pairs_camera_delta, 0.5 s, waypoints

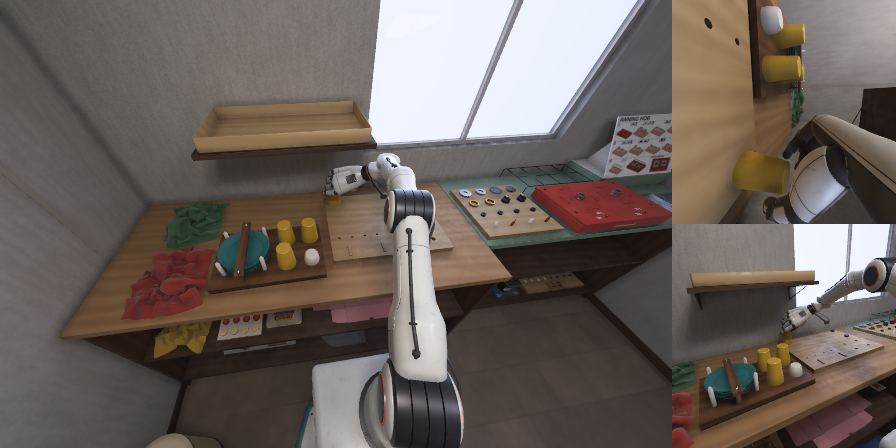R -9 -163 1064, -39 0 92, -87 32 -37, 48, tips 21 19 177, 21 114 178, 9 62 105, -14 57 94, -30 56 85. Base. Head -8 45. Camera 1590, 0 -71 -70

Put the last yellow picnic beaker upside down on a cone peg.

position x=+0 y=+11 z=+11 rotation rx=+0.1 ry=-0.7 rz=+0.0 grip=-12 thumb thumb_x=+0 thumb_y=+7 thumb_z=+0 index index_x=+0 index_y=-11 index_z=+0 middle middle_x=+0 middle_y=+0 middle_z=+0 ring ring_x=+0 ring_y=+1 ring_z=+0 little little_x=+0 little_y=+0 little_z=+0 | base forward=+0 left=+0 turn_left=+0.0 | head pan=-0.3 tilt=-0.2
